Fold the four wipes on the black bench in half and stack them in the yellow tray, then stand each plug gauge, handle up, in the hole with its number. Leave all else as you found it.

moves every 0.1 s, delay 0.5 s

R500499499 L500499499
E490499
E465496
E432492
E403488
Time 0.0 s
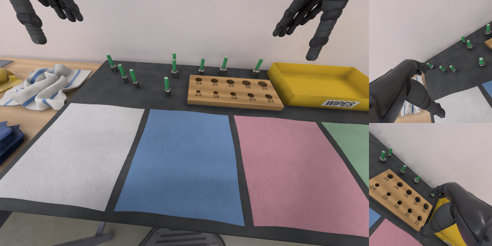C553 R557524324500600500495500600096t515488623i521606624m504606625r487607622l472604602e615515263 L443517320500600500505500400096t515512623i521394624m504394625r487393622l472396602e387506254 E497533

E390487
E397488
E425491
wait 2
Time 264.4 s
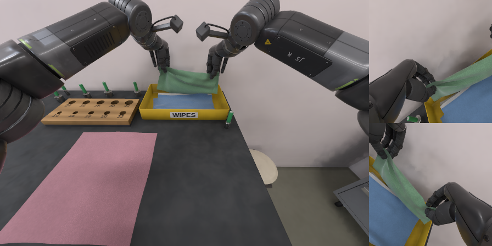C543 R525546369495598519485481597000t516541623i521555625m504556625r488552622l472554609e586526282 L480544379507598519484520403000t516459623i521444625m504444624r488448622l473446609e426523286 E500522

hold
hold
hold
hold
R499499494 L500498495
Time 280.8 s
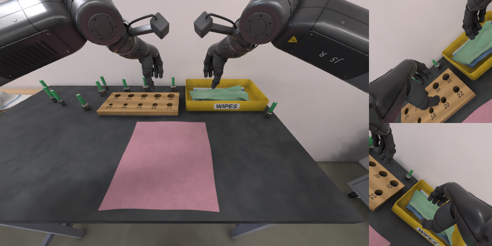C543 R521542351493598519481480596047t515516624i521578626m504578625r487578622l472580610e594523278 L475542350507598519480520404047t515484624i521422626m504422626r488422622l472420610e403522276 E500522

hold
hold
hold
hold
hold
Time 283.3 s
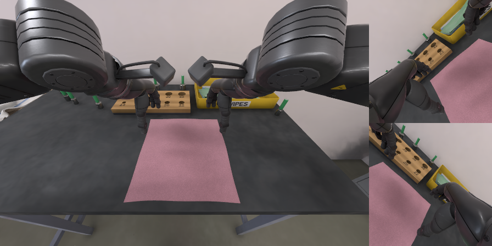C543 R521555317499600507484493599089t515495624i521599626m504599626r487599622l472599605e602524272 L475555317501600507484507401088t515505625i521402626m504402626r488401622l472402606e394521270 E500522

R500504492 L500505492
hold
L500499499
hold
hold
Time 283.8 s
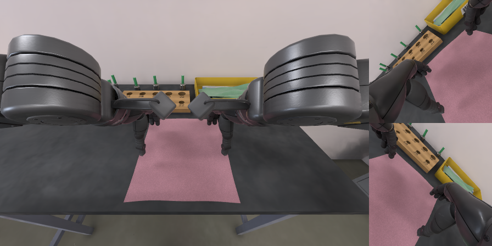C543 R522563306500600502484498599089t515495624i521599626m504599626r487599622l472599605e604525271 L475563306501600503484503401088t515505625i521402626m504402626r488401622l472402606e392522268 E500522

hold
hold
hold
hold
R500501499 L501501499
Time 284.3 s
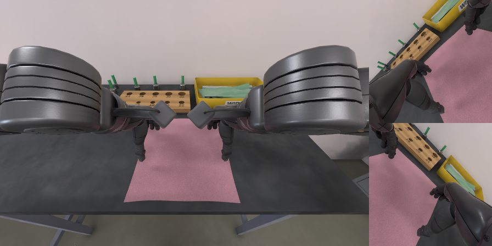C543 R522564304500600502484498599089t515495624i521599626m504599626r487599622l472599605e604525271 L475564304500600501484501401088t515505625i521402626m504402626r488401622l472402606e392522268 E500522

R500503499 L501503499
R500505499 L501505499
R501506500 L501506500
R501508500 L501507500
R501508500499499500500 L501508499
R500508499 L501507499
R500507499 L501507499
R500507499 L501506499
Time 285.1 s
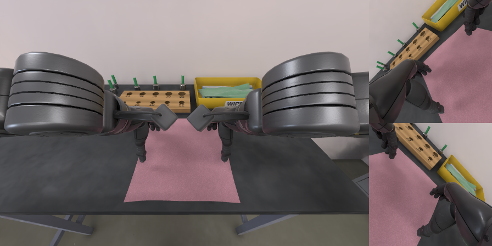C543 R521566304500600502484498599089t515495624i521599626m504599626r487599622l472599605e604526271 L475566304500600501484501401088t515505625i521402626m504402626r488401622l472402606e392523269 E500522

R500505499 L500505499
R500504499 L500504499
R500503499 L500504499
R500502499
hold
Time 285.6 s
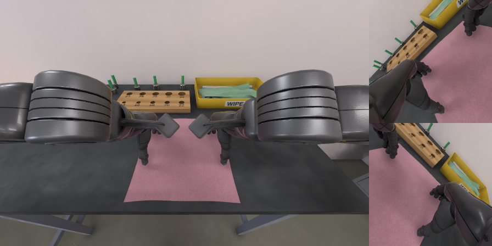C543 R522570304500600501483499599089t515495624i521599626m504599626r487599622l472599605e605528271 L476570305500600501484501401088t515505625i521402626m504402626r488401622l472402606e392525270 E500522

Lt500499500
hold
hold
R501501499500501500500t500501500r500497500l501497501 L499501500499500501500t500498501r500504500l500502501
Rt500506501i500498500m500499500r500495500l501496502 Lt500493501i499502500m500501500r500505500l500503501
Rt500510502i500496501m500497500 Lt500489502i499504501m500502500
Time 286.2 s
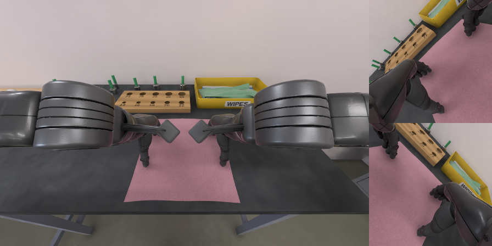C543 R522572305500600501483499599089t515495624i521599626m504599625r487599622l472599605e605529272 L476572305500600502484502401088t515505624i521402626m504401626r488401622l472402606e392526271 E500522

R501501500t501510501
hold
Ri500498500 Li500502500m500503500
Rt500508501i500498500m500497500r500499500l500499501 Lt500494500
Rt500508501i500497500
Rr500498500
Lt500494500i500501500m500503500r500502500l500501501
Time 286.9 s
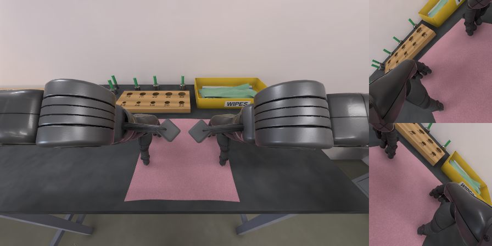C543 R522572305500600501484499599083t515498625i521596626m504598625r487594622l473595607e605530272 L476572305500600501484501401082t515500626i521405627m504402625r488406622l472405607e393526271 E500522

Rm500497500l500499500 Li500502500
Lm500503500l500502501
Lt500494500i500503500m500504500r500502500l500502501
Rt500508500 Lt500494500
Lt500493500m500504500r500502500l500501501
Rt500508500i500498500r500499500l500500501 Lt500493500i500503500m500504500r500502500l500502501
Rt500508501i500497500m500497501r500498500l500499501 Lt500493500i500504500r500502500
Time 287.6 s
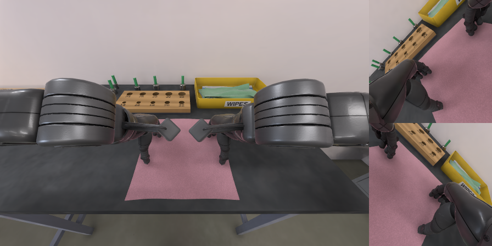C543 R522572305500600500484499599080t515500625i521594626m504596625r488592622l473594607e605530272 L476572305500600501484501401078t515498625i521406626m504403625r488407622l472406607e393526271 E500522

Rt500509501l500498501 Lt500493500i500504500m500503500r500503500l500502501
Rm500496500 Lt500493500i500505500m500503500l500503501
Rr500499500 Lt500493500m500503500r499503500
Lt500492500i500505500m500503500l500503500
Ri500499500 Li500505500m500503500r500503500
Lt501492500i500505500m500503500r500503500l500502499
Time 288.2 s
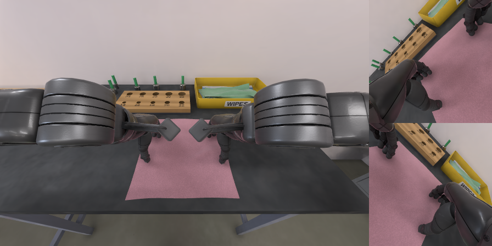C543 R522572305500600501484499599076t515502625i521591626m504596626r488591622l473592608e605530272 L476572305500600501484500401070t515494625i521410626m504409625r488411622l472410609e393526271 E500522

Lt501492500i500505500r500503500l500502500
Lm500503500
Lt501492499i500505500m500503500r500502500l500502500
Lt501492499r500502500l500502500
Lt501492499i500506499m500503500r500503500l500503500
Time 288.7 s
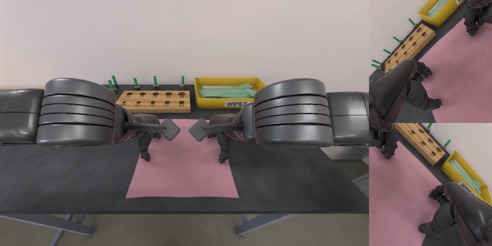C543 R522572305500600500484500599073t515503625i521591626m504593625r488590622l473591608e605530272 L476572305500600501484500401063t515491625i521413626m504413625r487415622l472414609e393526271 E500522

Lt500493499i500507499m500504500r500504500l500504500
Lt500493500i500507500m500504500r500504500l500504500
Lt500493500i500505500m500506500r500505500l500504500
Lt500494500i500504500m500506500r500504500l500503500
Rt500507500
R500501498502500500500t500504500i500501500r500501500l500501500 L499498500t500498500i501500500m500501500r500499500l500499500
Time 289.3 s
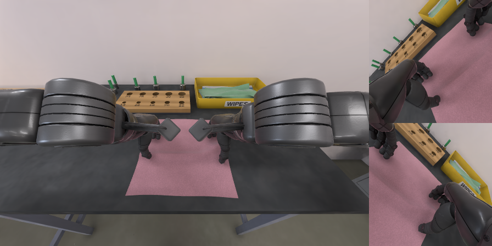C543 R522572305500600500484500599073t515503625i521590626m504593625r488590622l473591608e605530272 L476572305500600501484501401050t515483624i521420625m504417625r487421622l472419609e393526271 E500522

R501500497t500499499i500503499m500501500r500503500l500503499 L499496500t500504500i500496500m500498500r500495500l500496500
R501500497502500500500t500496499i500503499r500504500l500504499 L499495502502500500500t500510500i500492500m500494500r500491500l501493500
L500496503503500499500t500506500i500497500m500498500r500496500l500496500
Rt500495500i500501500r500502500 Lt500508500i500494500m500494500r500494500l500493500
Rt500495500 Lt500507500i500494500m500494500r500494500l500496500
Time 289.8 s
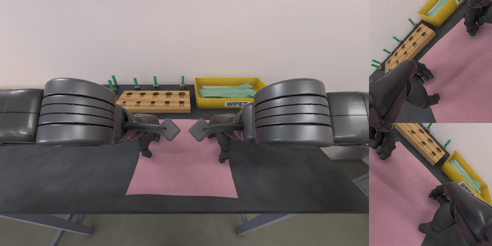C543 R522572305500600500484500599073t515504625i521590626m504592625r488590622l473591608e605530272 L476572305500600500484500401041t515480624i521425625m504423625r487426622l472423609e393526271 E500522

Rt500495500
Rt500495500 Ll500498500
Ll500498500
Rt500496499 Ll500498500
L500500499
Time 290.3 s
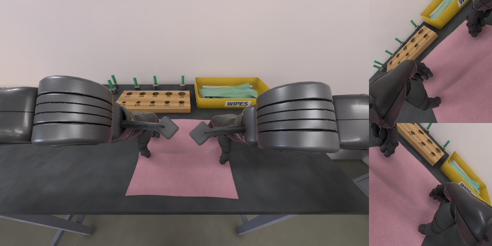C543 R522572304500600502484498599076t515502625i521594625m504593625r488594622l473594608e605529271 L475570306500600503484503401057t515489624i521417625m504417625r487416622l472414609e392526270 E500522

L500501499
L500502499
L500502500
L500502500
Rt500498500
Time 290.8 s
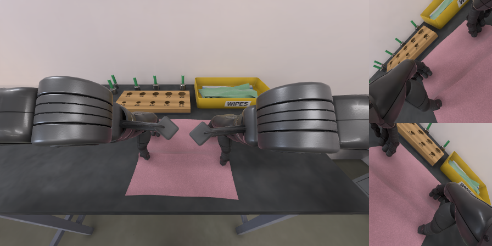C543 R522572304500600502484498599079t515499625i521594626m504593625r488594622l473594607e605529271 L475570306500600503484503401065t515493624i521414625m504413625r487413622l472411609e392526270 E500522

hold
Rt500501500r500497500l500499500 Lt500498500i500502500r500503500l500502500
R499500500t500506500i500498500m500498500r500494500l500496501 L500500500t500493500i500504500m500502500r500507500l500506500
R499500501t500503500i500497500m500496500r500498500l499498501 L500500501t500496500i500503500m500503500r500503500l500500499
R499500503501500500500t500505500i500496500r500498500 L501500502t500495500i500502500m500501500r500504500l500503499
R499500504t501506501i500498500m500499500r500497500l499501500 L501500502t500499500r500501500l500501499
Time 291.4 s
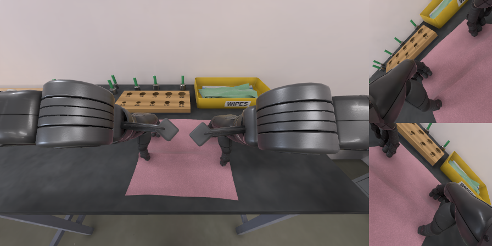C543 R522572304500600502484498599079t515499624i521594626m504593625r488594622l473594607e605529271 L475571306500600503484503401066t515494624i521414625m504413625r487413622l472411609e392527270 E500522

R500500504t500502500m500499500r500500499 L501500502t500498500m499500500r500502500
R500500504t500507500i500495500m500495500r500496500l500496500 L500500502501500500500t501493500i500503500m500502500r500503500l500502500
R500500504r500496500 L500500503t500495500m500503500r500501500l500501500
R499500503t500511501i500495500m500495500r500495500l500497500 Lt500493500i500505500m500505500r500502500l500502500
R499500503t500501501i500495500m500495500r500496500l500498500 L501500503t500494500m500505500
